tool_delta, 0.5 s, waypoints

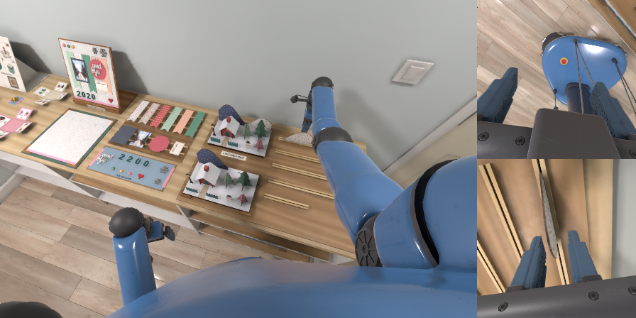R 317 713 640, 0 100 -1, 30 1 96, 30. L -286 742 141, 1 100 0, 98 -1 22, 94. Base. Camera 841, 0 84 54, 100 0 0

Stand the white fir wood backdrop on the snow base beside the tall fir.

R497490511500500500500 L500500500 B500500500
